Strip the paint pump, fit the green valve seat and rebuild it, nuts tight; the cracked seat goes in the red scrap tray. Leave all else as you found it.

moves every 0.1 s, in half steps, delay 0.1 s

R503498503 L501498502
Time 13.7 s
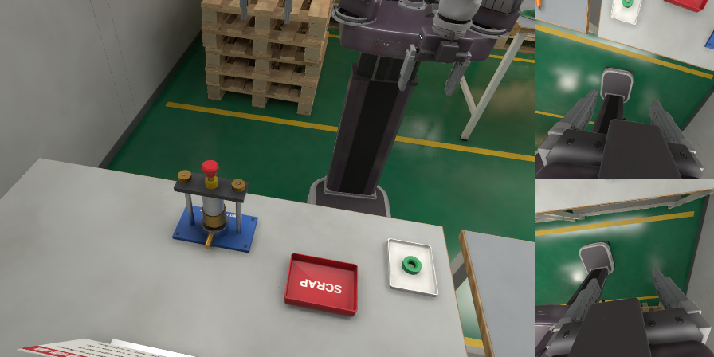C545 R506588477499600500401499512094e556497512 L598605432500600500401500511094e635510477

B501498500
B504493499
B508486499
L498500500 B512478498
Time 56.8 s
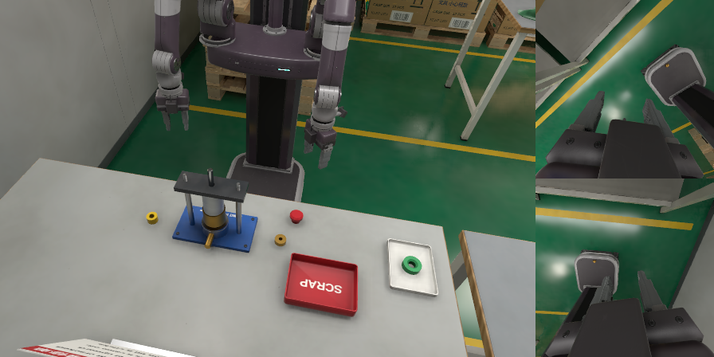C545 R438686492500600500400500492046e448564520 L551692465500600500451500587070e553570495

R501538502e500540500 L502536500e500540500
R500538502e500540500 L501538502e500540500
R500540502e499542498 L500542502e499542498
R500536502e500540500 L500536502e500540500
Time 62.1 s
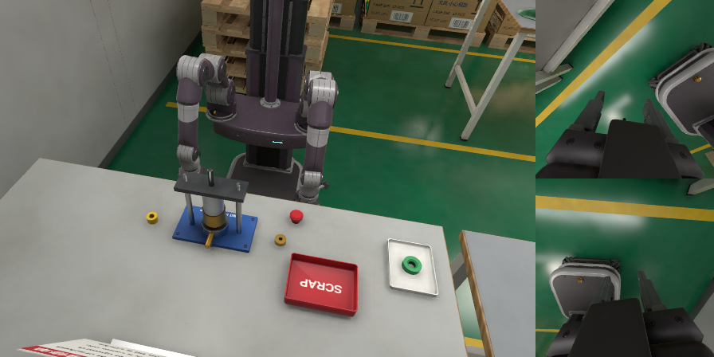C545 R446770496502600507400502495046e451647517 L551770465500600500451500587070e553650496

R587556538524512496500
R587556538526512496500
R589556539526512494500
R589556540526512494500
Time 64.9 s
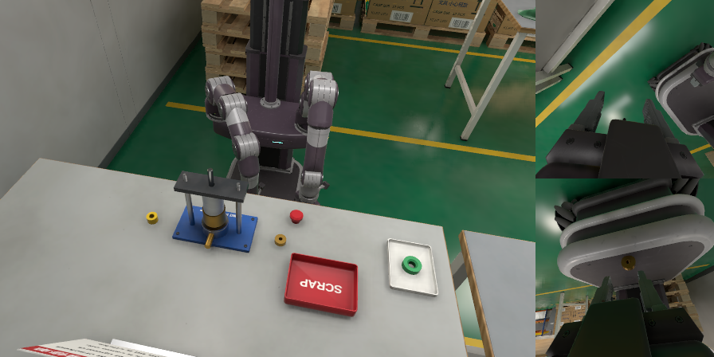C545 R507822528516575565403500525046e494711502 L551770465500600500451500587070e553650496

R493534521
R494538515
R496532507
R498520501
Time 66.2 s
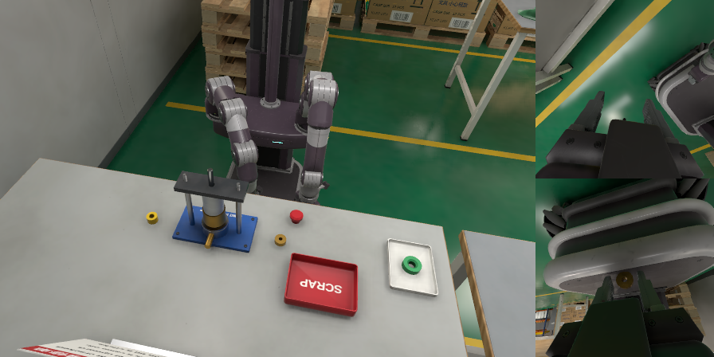C545 R506832533517574565403500526028e493721504 L551770465500600500451500587070e553650496

R500500502500500500490
R500500502498500500490
R500500502498500500490
R500498502500500500500
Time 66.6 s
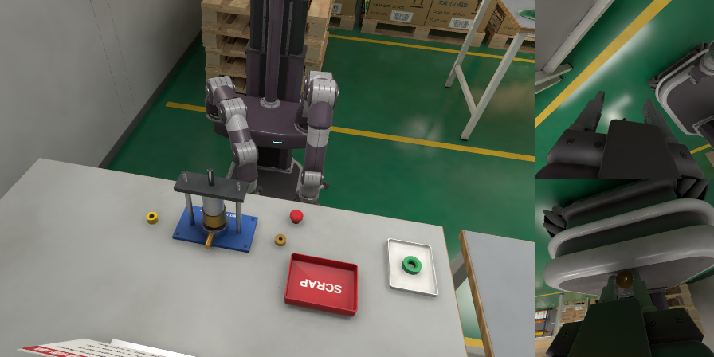C545 R506832533517574564403500526028e493720504 L551770465500600500451500587070e553650496

R500490502
R500480500
R499466496
R498454491
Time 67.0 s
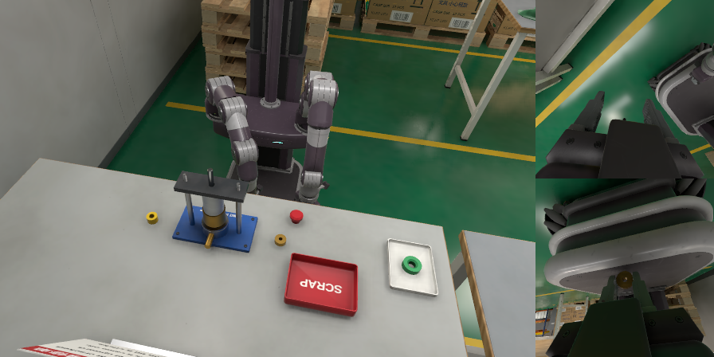C545 R506828533517575564403500526028e493716503 L551770465500600500451500587070e553650496

R496450483
R495452478
R496462483
R497474487
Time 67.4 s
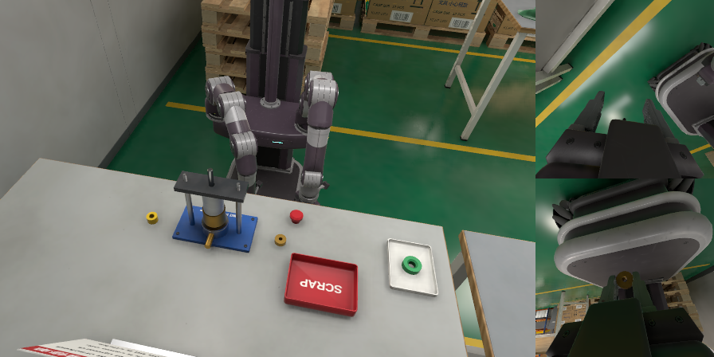C545 R505818528518574564403500526028e492707501 L551770465500600500451500587070e553650496

R498486493
hold
hold
hold
hold
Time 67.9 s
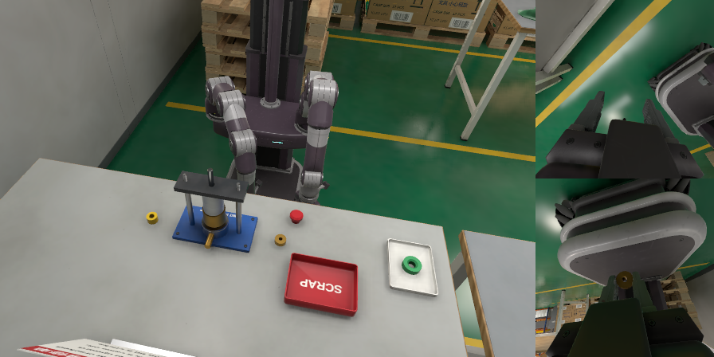C545 R505817528517574565403500526028e491706501 L551770465500600500451500587070e553650496

R493492488
R484482471500500502500
R472470448495502505500
R458460430490506508500
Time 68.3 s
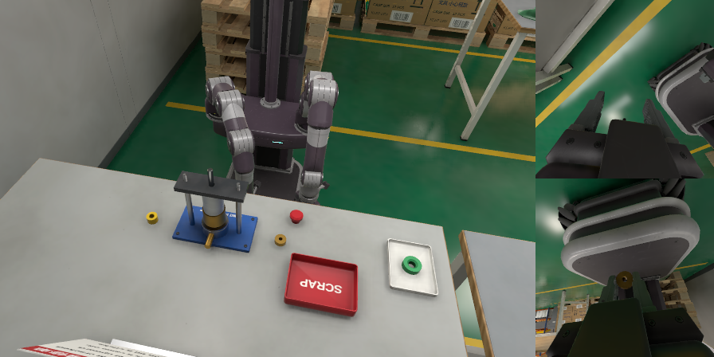C545 R502814523517575564403500526028e489704500 L551770465500600500451500587070e553650496

R444454425487508511500
R434454426485508513500
R424456434482510514500
R415458444482512514500
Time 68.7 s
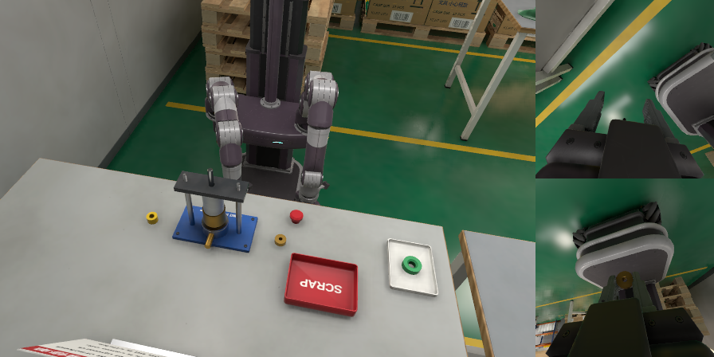C545 R490805507515582555406496533028e480693496 L551770465500600500451500587070e553650496

R406462454482512514500
R399466465480512514500
R394472480480514516500
R389476489480514516500
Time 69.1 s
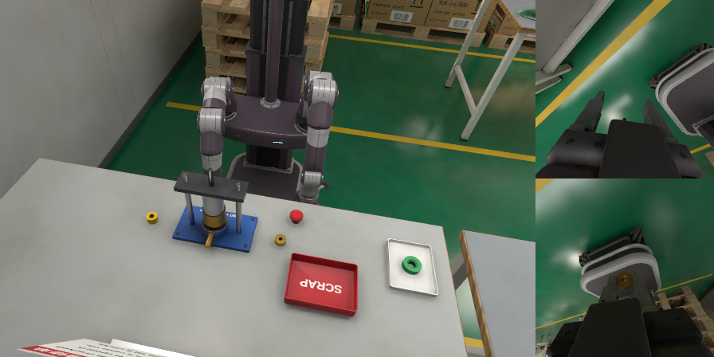C545 R469798498512590541410493543028e466681497 L551770465500600500451500587070e553650496

R392480496478514513500
R391480500478514513500
R388480501479514511500
R390480504481514512500
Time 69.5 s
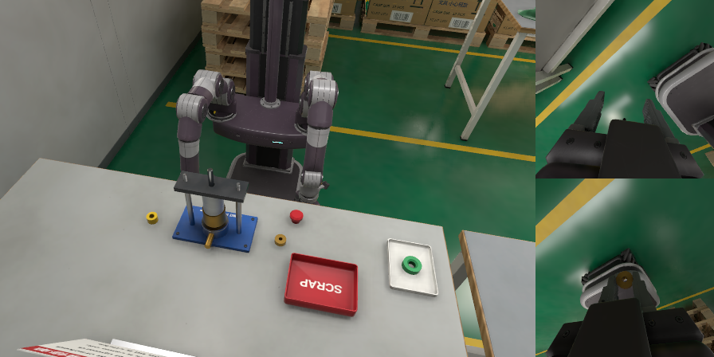C545 R446793497507597525416493554028e450672502 L551770465500600500451500587070e553650496

R390480504481514512500
R390480504481514510500
R390480504482514508500
R392478504482512506500
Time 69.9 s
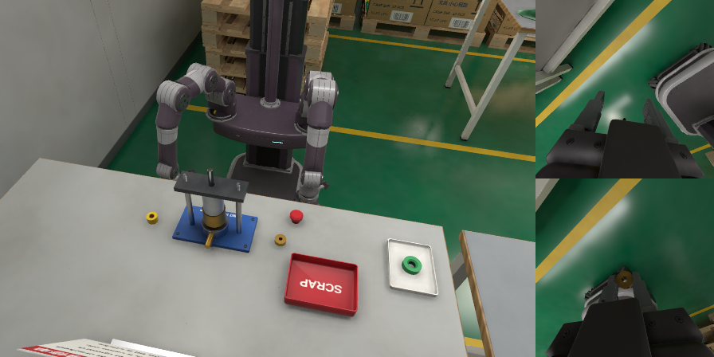C545 R423789498503599510423496563028e434667510 L551770465500600500451500587070e553650496

R394478503484510506500
R402480505488508505500
R425484504
R450488502
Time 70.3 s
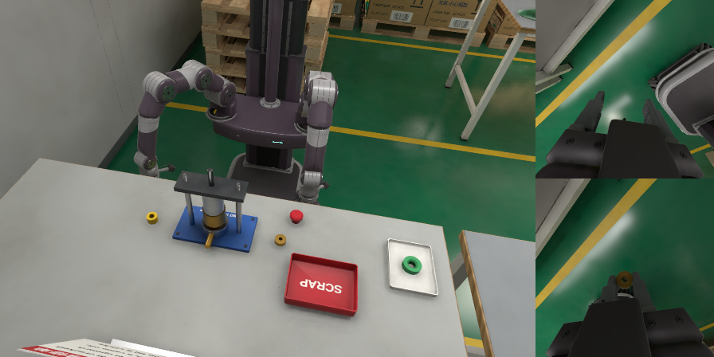C545 R400785499501600500427501569028e420665521 L551770465500600500451500587070e553650496

R475492502
R493498502
hold
hold
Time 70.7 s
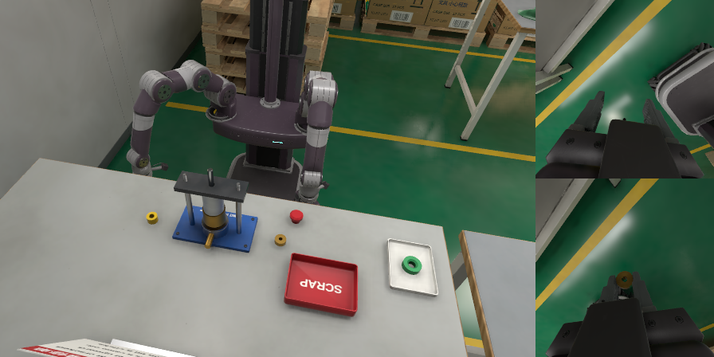C545 R396785499500600500427500569028e418665522 L551770465500600500451500587070e553650496

hold
hold
R502496500
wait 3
R501496502 L502498500
R501492502 L502492500
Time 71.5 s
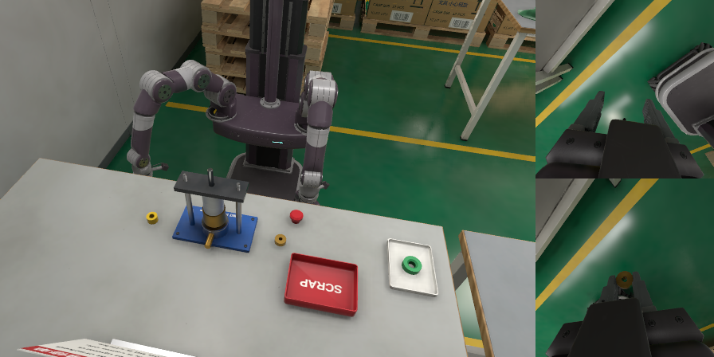C545 R397784499500600500427500569028e418665522 L551770465500600500451500587070e553650496

R502484500e497486495 L502486500e500488500
R500478500e497478497 L500480502e498482500
R500474500e497474497 L500474500e500476498
R500468500e499470498 L501468502e500470498
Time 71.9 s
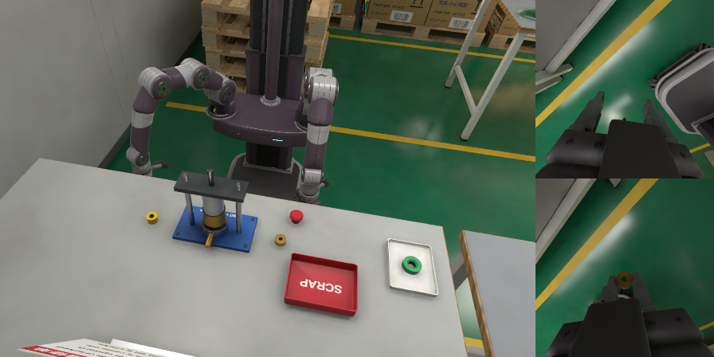C545 R397781499500600500427500569028e418662521 L551766465500600500451500587070e553647496

R500458500e500462498 L501460502e500462498
R501454502e500456500 L501456502e499456498
R502448500e500452500 L500450500e499452498
R500444500e502448500 L500446500e500450500
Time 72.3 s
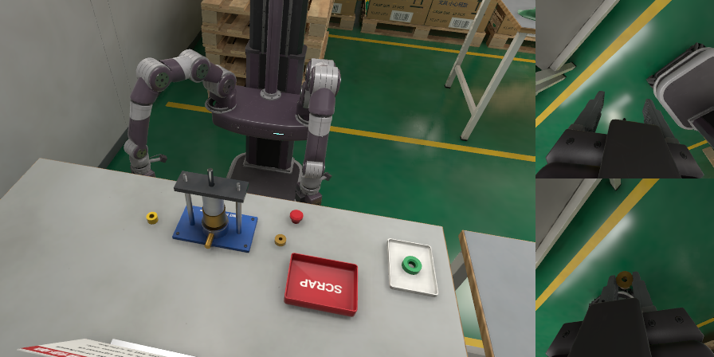C545 R397772499500600500427500569028e418654521 L551757465500600500451500587070e553639496

R500440500e503444503 L502440500e501446504
R501444502e501448502 L501444502e501450504
R501452502e500454500 L500452502e500456500
R502454500e500458500 L500456500e499458498
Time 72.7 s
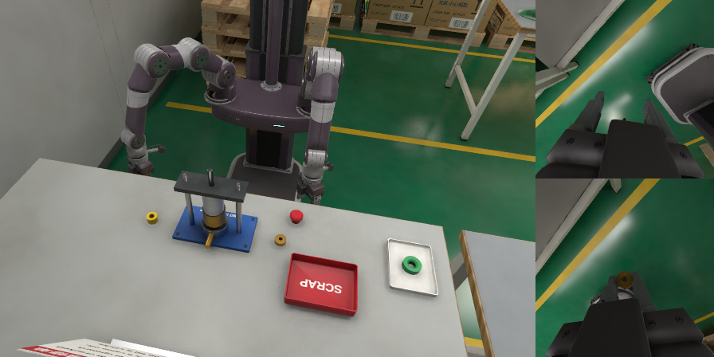C545 R397760499500600500427500569028e419642522 L551745465500600500451500587070e553627497

R500452500e500456500 L502454500e500456498
R501452502e500456500 L502454500e500456498
R501454502e498456500 L502454500e500458500
R500458500e499460498 L500458502e500460498
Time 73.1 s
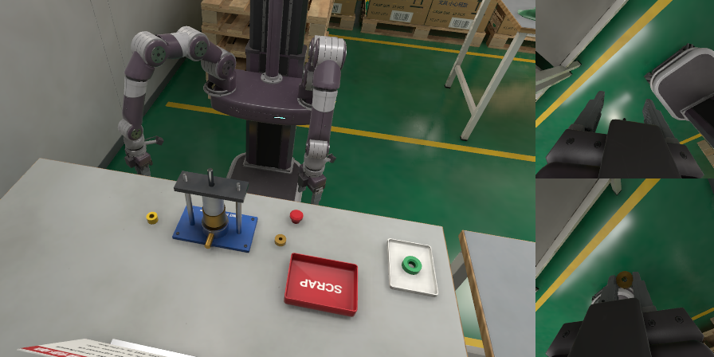C545 R397749499500600500427500569028e419630522 L551735465500600500451500587070e553615497

R500456500e500460498 L500456500e499458498
R502452500e502456500 L502454500e500456500
R502454500e500456500 L501456502e500458500
R501458502e499460498 L501460502e500460498
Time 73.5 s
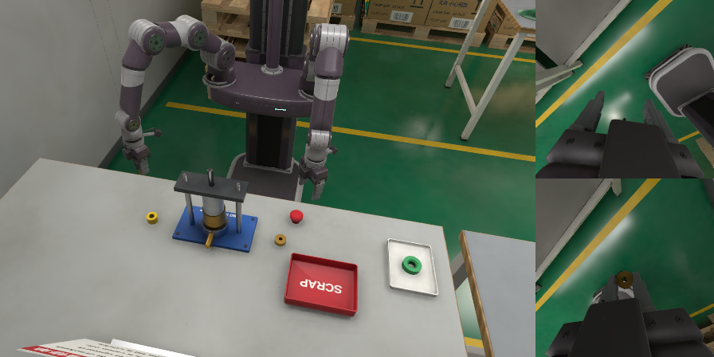C545 R397741499500600500427500569028e419623522 L551726465500600500451500587070e553608497

R500456502e500458500 L500456500e500458498
R500454500e500458500 L502456500e500458498
R502452500e500456500 L501454502e500458500
R501456502e500458498 L501456502e500460500
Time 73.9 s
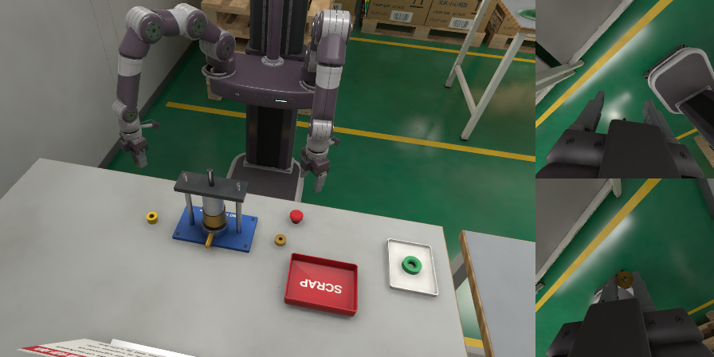C545 R396732499500600500427500569028e418613522 L551717465500600500451500587070e553599497

R500458502e500460500 L502458500e499460498
R502456500e500460500 L502458500e500460498
R502454500e500458498 L500458502e500460500
R501458502e500460498 L500460502e499462498
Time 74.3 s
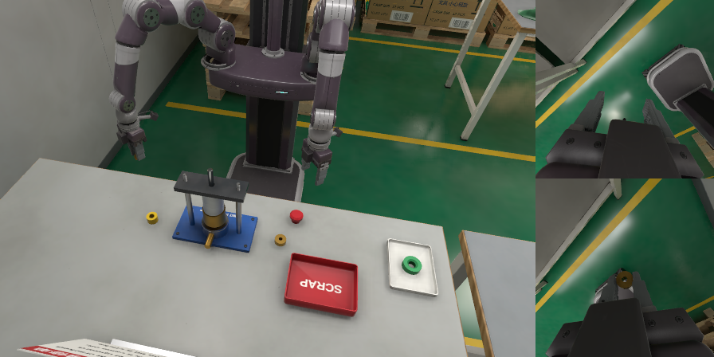C545 R396723499500600500427500569028e418604522 L551708465500600500451500587070e553590497

R500456502e500460500 L502456500e500458498
R500454500e500458500 L502456500e500458500
R502458500e500460498 L501458502e500460498
R504456501e500458498 L501456502e500458500
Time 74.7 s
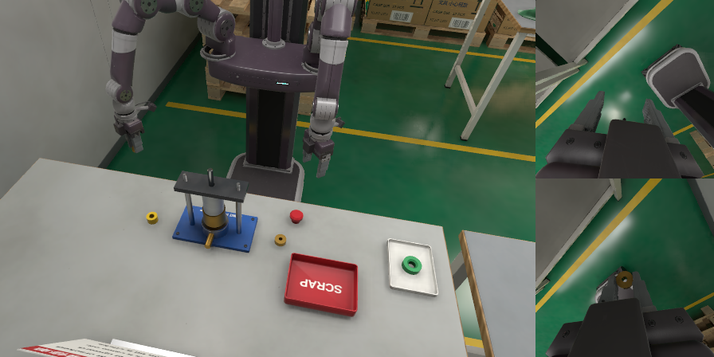C545 R396714499500600500427500569028e418595522 L551699465500600500451500587070e553581497

R502454500e500456500 L502456500e500458500
R500456502e500460500 L502458500e500460498
R500456502e500460500 L501458502e500460500
R502458500e500460500 L501460502e500462500
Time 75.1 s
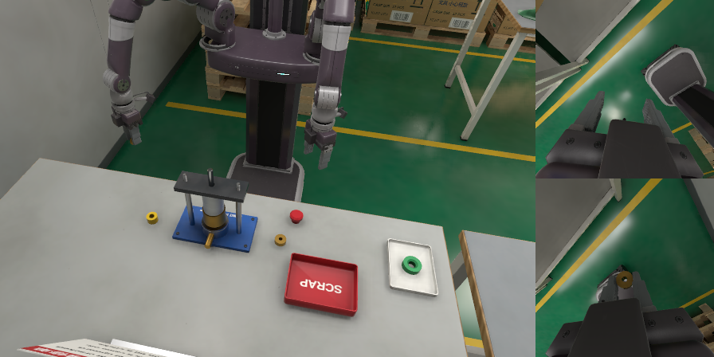C545 R396705499500600500427500569028e418586522 L551690465500600500451500587070e553571497

R501458502e500462498 L501460502e500462498
R501458502e500460500 L500458500e499460498
R502456500e500460500 L500458500e499460498
R502458500e500460498 L501458502e500460498
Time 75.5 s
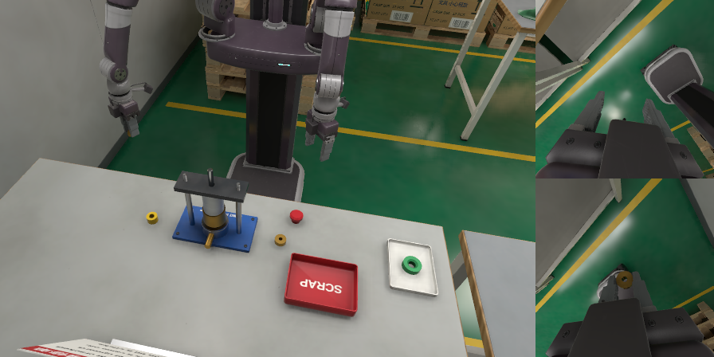C545 R396696499500600500427500569028e418577522 L551681465500600500451500587070e553563497

R501458502e499460498 L501460502e500460498
R501462502e499464498 L501462502e499464496
R502468500e497468497 L501468502e499468494
R502474500e499476498 L501474502e499476496
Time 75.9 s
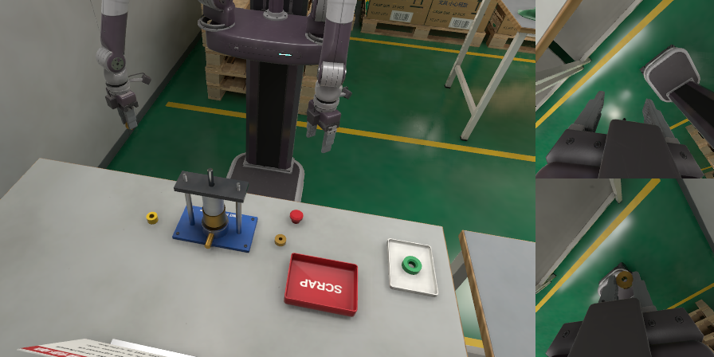C545 R397687499500600500427500569028e418567521 L551672465500600500451500587070e553552496

R500480502e500482500 L502482500e500484498
R501486502e500490500 L502488500e500490500
hold
hold
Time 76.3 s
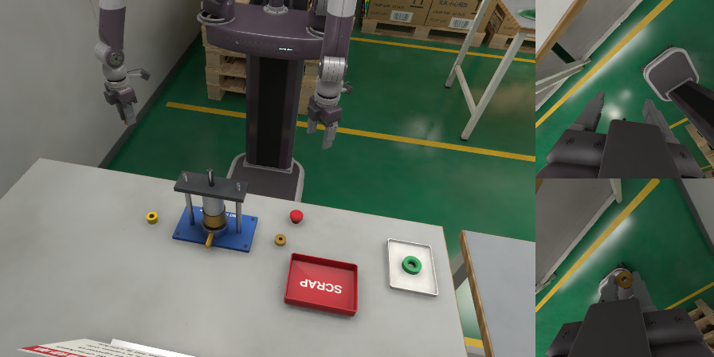C545 R397685499500600500427500569028e418565521 L551670465500600500451500587070e553550496

hold
R500490500e500494500 L501492502e500494500
R500480502e500482500 L501480502e500484500
R501464502e500468500 L502466500e500470500
R501452502e502458500 L502454500e500458502
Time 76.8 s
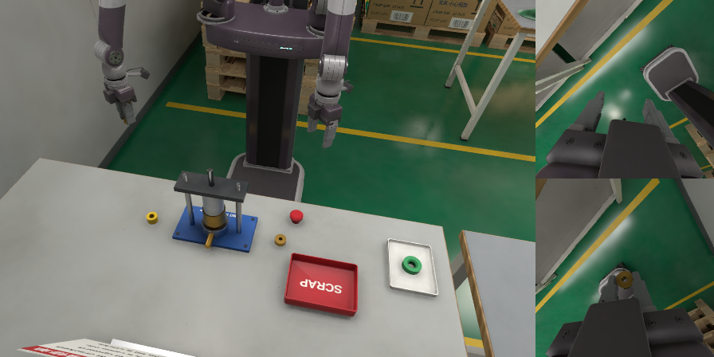C545 R396682499500600500427500569028e418561521 L551667465500600500451500587070e553546496

R502446500e503452503 L501448502e501452504
R502452500e502456500 L501452502e500456502
R501456502e500458500 L501456502e500460500
R501458502e500460500 L501460502e500462498
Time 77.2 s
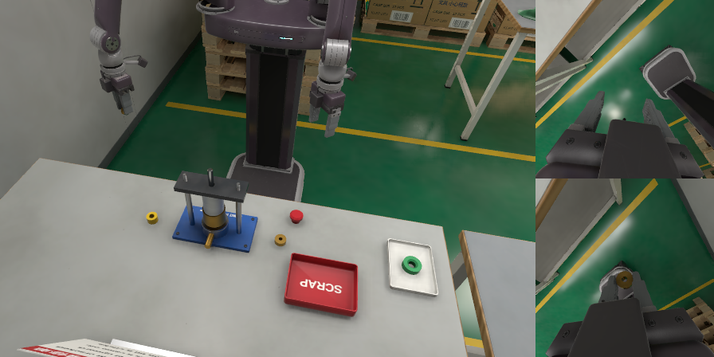C545 R396672499500600500427500569028e418551522 L551657465500600500451500587070e553536497

R502458500e500462500 L501460502e500462498
R502458500e500460498 L501460502e500462498
R501458502e500460498 L501458502e500462498
R501464502e499466498 L502464500e499466496
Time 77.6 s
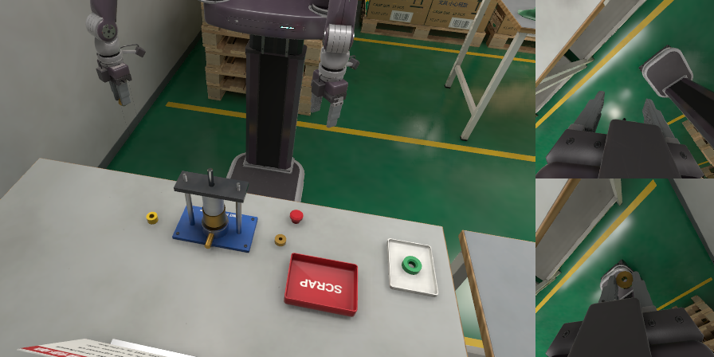C545 R396664499500600500427500569028e418544521 L551649465500600500451500587070e553530497

R501478502e497478495 L501480502e500478492
hold
L502498500
hold
